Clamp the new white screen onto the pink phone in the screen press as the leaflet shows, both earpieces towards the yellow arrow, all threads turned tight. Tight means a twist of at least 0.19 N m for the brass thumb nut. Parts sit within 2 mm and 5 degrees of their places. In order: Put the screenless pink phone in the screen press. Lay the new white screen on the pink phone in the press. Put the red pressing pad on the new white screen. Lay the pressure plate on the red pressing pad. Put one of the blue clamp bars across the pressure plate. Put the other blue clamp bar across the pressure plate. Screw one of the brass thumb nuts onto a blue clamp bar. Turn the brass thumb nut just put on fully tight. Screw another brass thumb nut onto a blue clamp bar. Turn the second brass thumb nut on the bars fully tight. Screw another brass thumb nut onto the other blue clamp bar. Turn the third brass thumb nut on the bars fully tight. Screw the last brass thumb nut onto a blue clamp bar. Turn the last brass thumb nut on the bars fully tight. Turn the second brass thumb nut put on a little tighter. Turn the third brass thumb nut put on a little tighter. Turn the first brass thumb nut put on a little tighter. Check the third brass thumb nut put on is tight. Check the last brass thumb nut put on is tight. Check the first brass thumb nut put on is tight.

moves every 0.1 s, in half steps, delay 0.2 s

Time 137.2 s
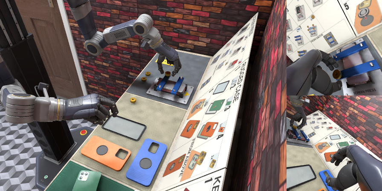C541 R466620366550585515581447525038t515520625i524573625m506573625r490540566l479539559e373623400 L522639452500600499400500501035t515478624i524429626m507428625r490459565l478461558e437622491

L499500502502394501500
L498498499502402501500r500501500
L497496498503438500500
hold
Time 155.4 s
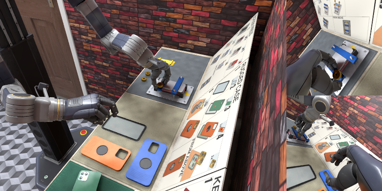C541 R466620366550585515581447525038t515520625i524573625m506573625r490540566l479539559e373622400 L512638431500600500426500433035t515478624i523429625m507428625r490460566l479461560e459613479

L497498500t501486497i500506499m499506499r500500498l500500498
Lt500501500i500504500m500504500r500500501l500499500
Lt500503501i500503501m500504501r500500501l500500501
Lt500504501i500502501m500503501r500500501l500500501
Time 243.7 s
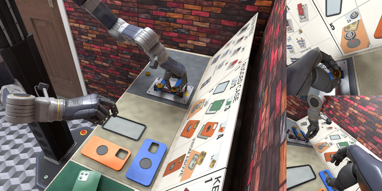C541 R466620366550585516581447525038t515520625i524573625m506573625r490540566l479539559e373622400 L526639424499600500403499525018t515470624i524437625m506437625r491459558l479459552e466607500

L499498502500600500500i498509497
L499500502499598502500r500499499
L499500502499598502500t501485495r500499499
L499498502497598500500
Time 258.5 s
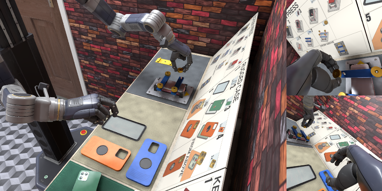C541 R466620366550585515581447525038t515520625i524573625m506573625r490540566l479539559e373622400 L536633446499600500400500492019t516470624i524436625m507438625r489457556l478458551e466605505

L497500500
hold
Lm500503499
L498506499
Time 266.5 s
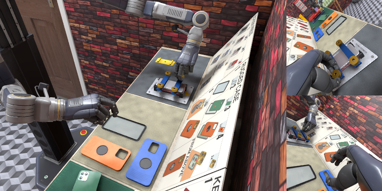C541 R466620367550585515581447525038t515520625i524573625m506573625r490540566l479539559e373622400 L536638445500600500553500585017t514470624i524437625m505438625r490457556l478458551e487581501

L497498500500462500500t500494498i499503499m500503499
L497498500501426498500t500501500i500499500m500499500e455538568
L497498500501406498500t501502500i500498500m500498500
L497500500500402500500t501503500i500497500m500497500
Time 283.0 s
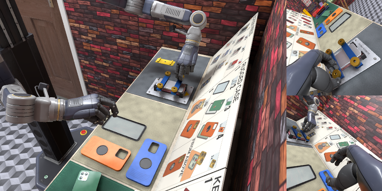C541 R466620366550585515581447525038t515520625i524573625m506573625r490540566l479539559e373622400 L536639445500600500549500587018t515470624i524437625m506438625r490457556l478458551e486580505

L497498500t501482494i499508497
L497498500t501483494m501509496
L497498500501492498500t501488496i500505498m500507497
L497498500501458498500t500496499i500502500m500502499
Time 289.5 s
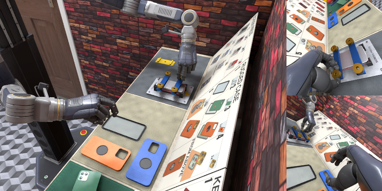C541 R466620367550585515581447525038t515520625i524573625m506573625r490540566l479539559e373622400 L536639445499600501499499600020t513471624i525437626m506435625r490458556l478459551e476586518

L498498499498414499500t500505500i499492500m500494500r500501502l501502502
L498496499500414497500t501504500m500496500r500501506l500502505
L498498499501412498500i499496500l501502505
L497498498500410500500l500501503
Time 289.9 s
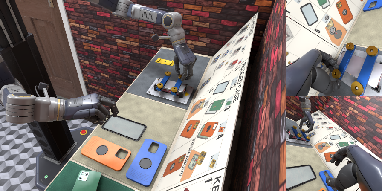C541 R466620367550585515581447525038t515520625i524573625m506573625r490540566l479539559e373622400 L536639446499600500436499577031t513476624i524430626m506430625r490459557l479460552e467593523

L500498497500408500500t501501501i500501500r500500502l500500502
L500500497501406498500r500500502l500500502
L498500499503402500500r500500502e523518428
L497500500502402501500r500500502l501500502
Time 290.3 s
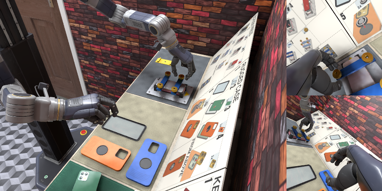C541 R466620367550585515581447525038t515520625i524573625m506573625r490540566l479539559e373622400 L537639445500600499402500519035t515478624i524428626m506429625r490459563l478461557e466601513

L497498500502402501500r500500502e540496418
L496500499502402501500
L496500499502402501500l500500501e544476413
L496500499502404501500
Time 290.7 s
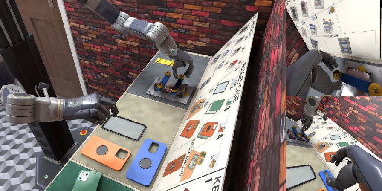C541 R466620366550585515581447525038t515520625i524573625m506573625r490540566l479539559e373622400 L537639445500600499410499457035t515478625i524428626m506429625r490459565l479461559e471602500

L496498499502422501500
L494498498502460501500
hold
L499498502
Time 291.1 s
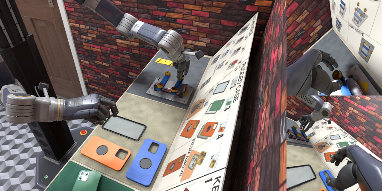C541 R466620366550585515581447525038t515520625i524573625m506573625r490540566l479539559e373622400 L536639445500600500461500408035t515478625i524428626m506429625r490459566l479461560e479597482

hold
Lt500494500i500506500m500506501
Lm501510501
Lt500494500i500506500m501504501
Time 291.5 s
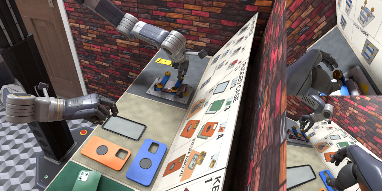C541 R466620366550585515581447525038t515520625i524573625m506573625r490540566l479539559e373622400 L536639445500600500462500408034t515478625i524428626m506429625r490459566l479461560e479597482

Lt500494500i500506500m500505500
Lt500492498i499504499m500502498l500500499
Lt501483494i499508497m499508496r500500497l501500498
Lt502477491i498510496m499510495l501500497
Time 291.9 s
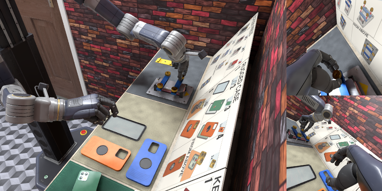C541 R466620366550585515581447525038t515520625i524573625m506573625r490540566l479539559e373622400 L536639445500600500462500408022t515473625i524436626m506436626r490459566l479461560e479597482

Lt502479493i499508497m499508496r500500497
L499496502500518500500t503478492i498509497m500509496r500500497l501499497e502500518
L500496503500556500500t503477492i498510497m500509496
L500498503500584500500r500500497l501500498
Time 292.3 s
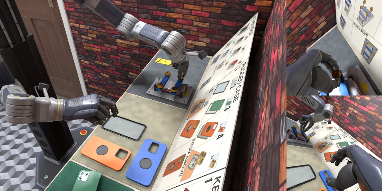C541 R466620366550585515581447525038t515520625i524573625m506573625r490540566l479539559e373622400 L536639445500600500461500408018t514471624i524437625m506438624r490460563l479461557e479597482

L500496503498596499500i499510497r500500497l500500498e468516588
L499496502498598499500t501478493m500508497l500500498
L499498502500598500500e465504585
L499498502500598500500t500480493i499509497m500507497r500499498l500499498
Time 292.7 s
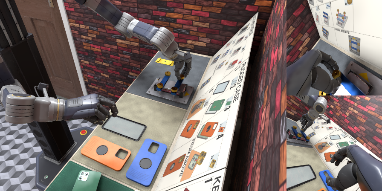C541 R466620366550585515581447525038t515520625i524573625m506573625r490540566l479539559e373622400 L536639445499600500414499449018t516470624i523437625m506438624r490460559l479461554e472601501

L500496500498598499500e472486578
L498498499498598499500t499482494i498508498m500506498
L497498500498598499500i498508497r500499499l500499499
L497496500498596499500
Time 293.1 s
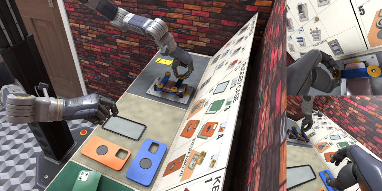C541 R466620366550585516581447525038t515520625i524573625m506573625r490540566l479539559e373622400 L536639445499600501401499511017t516470624i524437625m506438624r490459557l479460552e467600513

L498498499497590500500t499483494m500507497r499499499
L500498500497586500500
L497496500498586499500
L497496500500586500500t499481494i499510497m500508497r500499499
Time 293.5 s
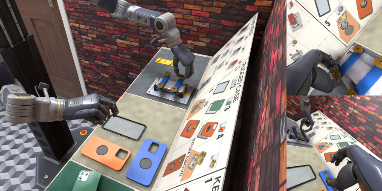C541 R466620367550585515581447525038t515520625i524573625m506573625r490540566l479539559e373622400 L536639445499600501437499578018t516470624i523436625m506438625r490458556l478459551e470590523

L498496499499588502500t499481493i499511496m500510496
L498496499499594502500e557466442
L497496500500598500500
L496496499498596499500t500481493i498510497
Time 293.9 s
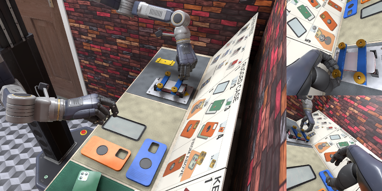C541 R466620366550585515581447525038t515520625i524573625m506573625r490540566l479539559e373623400 L536639445500600501498499600017t515469623i524436625m506437625r490457556l478459551e480584515

L497496498497564500500
L496494499500524500500
hold
hold
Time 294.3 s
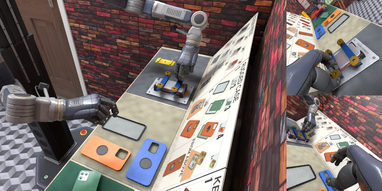C541 R466620366550585515581447525038t515520625i524573625m506573625r490540566l479539559e373623400 L537639445499600499552501586017t515469624i524437624m506437625r490457556l478459551e488579503

L497498500500460500500t501483495i498508498m500508497e482510539
L497498500500420500500t500493498i499503499m500504499
L497496500500404500500t500501500i500499500m500499500
L497498500500402500500t500502500i500498500m500498500
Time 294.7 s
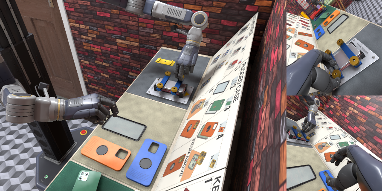C541 R466620366550585515581447525038t515520625i524573625m506573625r490540566l479539559e373623400 L536639445500600500542500591017t514470624i524437625m506437625r490457556l478459551e486580506

L498498499500406500500t501503500i500497500m500498500
L498498499501410498500t501504500i500497500m500497500e452534530
L498498499501412498500t501505500i500494500m500494499r500501504l500500502
L498498499498414499500t501505500l500501503
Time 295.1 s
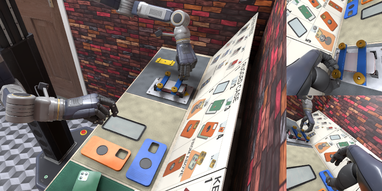C541 R466620367550585515581447525038t515520625i524573625m506573625r490540566l479539559e373622400 L536639445499600501464499593023t514472624i524434625m506434625r490457556l478459551e471590522

L498498499498414499500i500497501m501497500r500502507l501502506
L498498499500410500500t500502501
L498498499500408500500r500500504l500500503
L498500499503404500500r500500502l500500502
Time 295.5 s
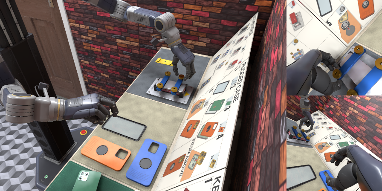C541 R466620367550585515581447525038t515520625i524573625m506573625r490540566l479539559e373622400 L536639445500600500415500552034t515477624i524428625m506429625r490459561l478460555e466597520

L498500499503402500500r500500502l500500502e526518428
L498500499502402501500l501501502
L497500500502402501500r500500502e538496417
L494502501502402501500r500501501
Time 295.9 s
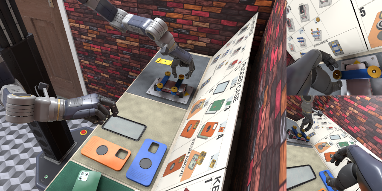C541 R466620366550585515581447525038t515520625i524573625m506573625r490540566l479539559e373623400 L537638445500600499401500483034t515478625i524429626m507429625r490459564l478461558e470602505

L497500500502402501500e542476415
L496500499502404501500
L496498499502422501500
L496498499502460501500
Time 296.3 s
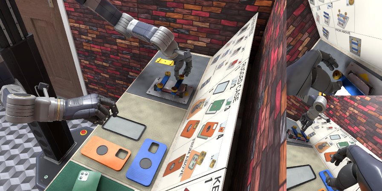C541 R466620366550585515581447525038t515520625i524573625m506573625r490540566l479539559e373622400 L537639445501600499439500421034t515478625i524429626m507429625r490460566l479461559e478598487

hold
hold
L497500500
hold
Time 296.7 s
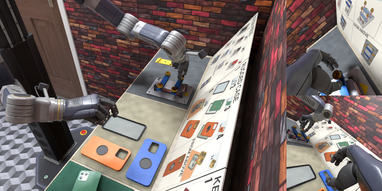C541 R466620366550585515581447525038t515520625i524573625m506573625r490540566l479539559e373622400 L536638445500600500462500408034t515478625i524429626m507429625r490460566l479461559e479597482

hold
hold
hold
Lt500494500i500507500m500505500
hold
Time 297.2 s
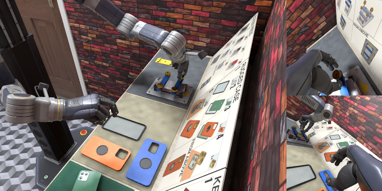C541 R466620366550585515581447525038t515520625i524573625m506573625r490540566l479539559e373622400 L536639445500600500461500408034t515478625i524429626m507429625r490460566l479461559e479597482

Lt500494500i500507500m500505500
Lt500494500i500505500m500505500
Lt500499499i500502499m500502500
Lt501490497i499506498m500503498r500500499
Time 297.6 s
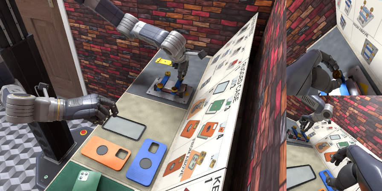C541 R466620366550585515581447525038t515520625i524573625m506573625r490540566l479539559e373622400 L536639445500600500461500408023t515473625i524436626m507435625r490460566l479461559e479597482

L499500502t502481494i498510497m499507497r500500497l500500498
Lt502476492i498512496m499509496l501500497
L499498502500518500500t503475492i498512496r500500497e500500517
L499498502500556500500i498513496m500509497r500500497l501499497
L499498502500584500500t503477492m500508497r500500497e478516577
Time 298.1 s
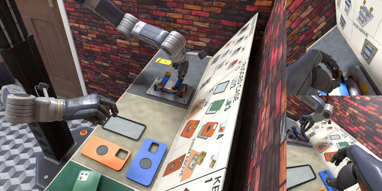C541 R466620366550585515581447525038t515520625i524573625m506573625r490540566l479539559e373622400 L536639445500600500460500408018t515471624i524438625m506438624r490460563l479461557e479597483

L499498502500596500500t502478493i498512496r500500497l500500498
L499500502500598500500t502480493i498511496m500506497r500500497l500500498e467512589
L499498502500598500500t502482495i498510497m500505498l500500498
L499498502500598500500t502483495i498509497r500499498l500499498e465496581
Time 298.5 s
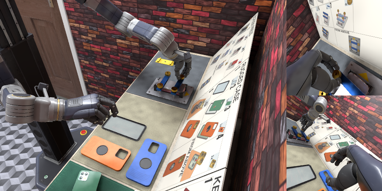C541 R466620366550585516581447525038t515520625i524573625m506573625r490540566l479539559e373623400 L536639445500600500414500449018t515471624i525438626m506438624r490460560l479461554e473600501

L498498499498598499500t501484495i498509497m500504498r500499498
L497498500497596500500t500485496m500504499l500499499e482476568
L497498500497594500500i498508497r500499499l500499499
L497500500498592499500i498509497
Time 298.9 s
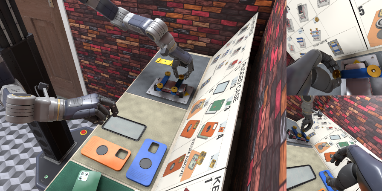C541 R466620367550585515581447525038t515520625i524573625m506573625r490540566l479539559e373622400 L536639445500600501402500520018t516471624i524438626m506437624r490459557l479460552e467598517

L498498499498588499500m500505498r499499499l500499499
L498498499500586500500i498510497r499499499
L498498499500586500500
L497498500499586502500
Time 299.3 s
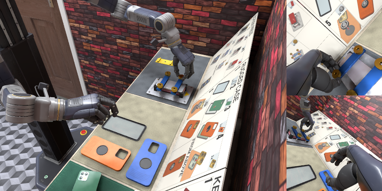C541 R466620367550585515581447525038t515520625i524573625m506573625r490540566l479539559e373623400 L536639445500600501436499577018t515470624i524437625m506437625r490459556l478459551e470590523

L497498500499588502500
L497498500499592502500
L497498500499596502500e559460429
L498498499498596499500
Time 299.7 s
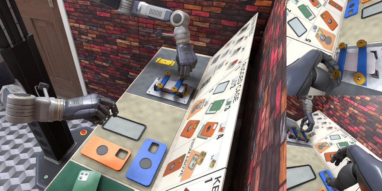C541 R466620366550585515581447525038t515520625i524573625m506573625r490540566l479539559e373623400 L536639445500600501496499600018t515470624i524437626m506437625r490458556l478458551e479585515

L497498498498570499500
hold
L497496500500506500500
L497496500
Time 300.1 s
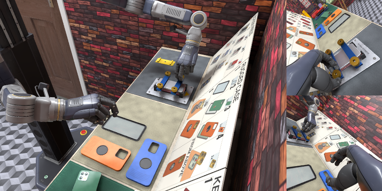C541 R466620366550585515581447525038t515520625i524573625m506573625r490540566l479539559e373622400 L536639445500600500552500586018t515471624i524438625m506437624r490458556l478458551e488578503

hold
Lt500487496i499509497r500499500
hold
hold
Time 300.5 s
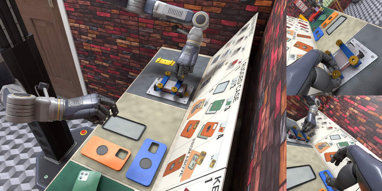C541 R466620367550585515581447525038t515520625i524573625m506573625r490540566l479539559e373622400 L536639445499600500552500585018t515470624i524438625m506437625r490458556l478458551e488578502

L497496500
hold
Lt500486496
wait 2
L497496500501460498500t500491498i498506499m500503499
L497496500501418498500t500498500i500501500m500501500e454532580
L497496500500404500500t500501500i500499500m500499500
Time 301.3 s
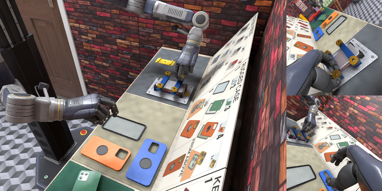C541 R466620366550585515581447525038t515520625i524573625m506573625r490540566l479539559e373622400 L536639445500600501542499591018t514471624i525438625m506437625r490457556l478458551e486580506

L497498500500404500500t501502500i500498500m500498500
L498498499498406499500t501504499i500497499m500497499
L498498499498410499500t501506500i500494500m500495500r500500501l500500501e453534533
L498498499500414500500i499492499m500494500r500500503l500502504
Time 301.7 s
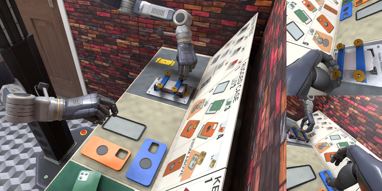C541 R466620367550585515581447525038t515520625i524573625m506573625r490540566l479539559e373622400 L536639445500600501472499596023t515473624i525435626m506434625r490457556l478458551e474587521

L498498499500414500500i499494500m500496500r500501503l500501503
L498500499500414500500i499498500r500502507l501502505
L497500500500410500500l500500503
L497500500500406500500r500500504l500500503
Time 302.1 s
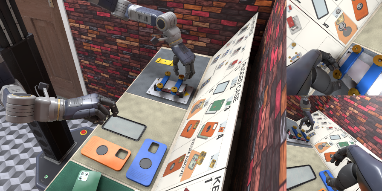C541 R466620367550585515581447525038t515520625i524573625m506573625r490540566l479539559e373623400 L536638445500600500419500559034t515477624i524428625m506428625r490459560l478460554e467594522

L498500499502404501500r500500502l500500502
L498500499503402500500r500500502
L497500500503402500500e533508421
L496502502502402501500l501500501
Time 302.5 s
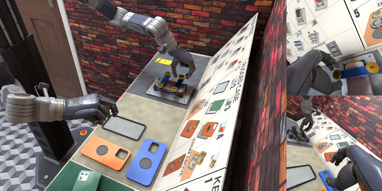C541 R466620366550585515581447525038t515520625i524573625m506573625r490540566l479539559e373623400 L537638445500600499400500492034t515478624i524429625m506428625r490459565l478460558e468602509

L498500503502402501500m500500501e542486412
L497500500503402502500e545472414
L497500500503402502500l500501501
L496500499502422501500
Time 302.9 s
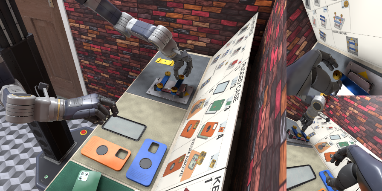C541 R466620366550585515581447525038t515520625i524573625m506573625r490540566l479539559e373623400 L537638445501600499425500434034t515478624i524429625m506428625r490459566l479460559e474601496

L494498498502460501500
hold
hold
hold
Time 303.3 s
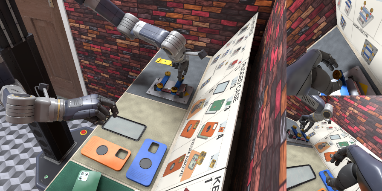C541 R466620366550585515581447525038t515520625i524573625m506573625r490540566l479539559e373622400 L536638445500600500462500407034t515478624i524429625m506428626r490459566l478461560e479596482

hold
hold
L499502502
hold
L499500502
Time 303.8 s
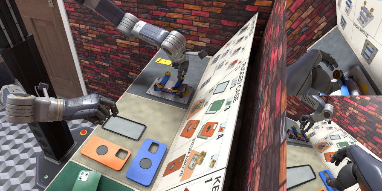C541 R466620366550585515581447525038t515520625i524573625m506573625r490540566l479539559e373622400 L536639445500600500462500408034t515478624i524429625m506428626r490459566l478461560e479596482

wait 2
Lt500496500i500504500m500504500
Lt500495500i500505500m500506500
Lt500495500i500505500
Lt500495500i500506500m500506500
